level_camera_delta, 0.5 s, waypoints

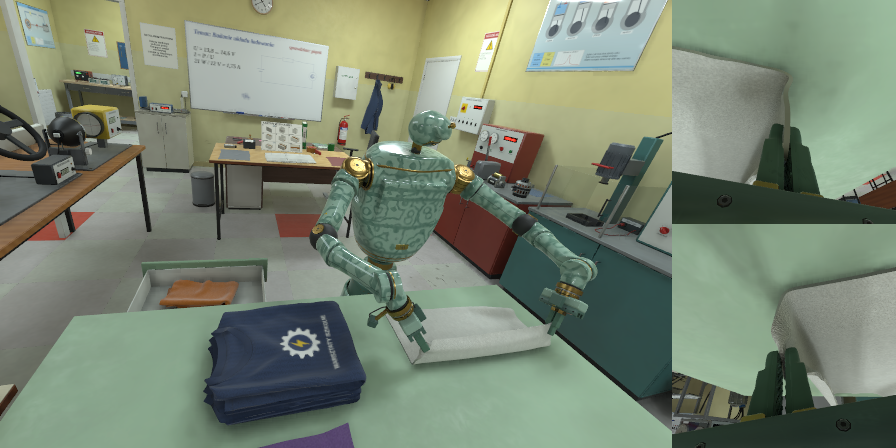R 316 602 600, 62 77 -12, -8 21 97, 5. L 756 608 718, -32 88 -36, 36 -24 -90, 3. Base. Camera 1459, 5 41 91, 99 -13 0

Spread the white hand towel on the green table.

R479504576487510497502 L481505577486493496501 B500500500
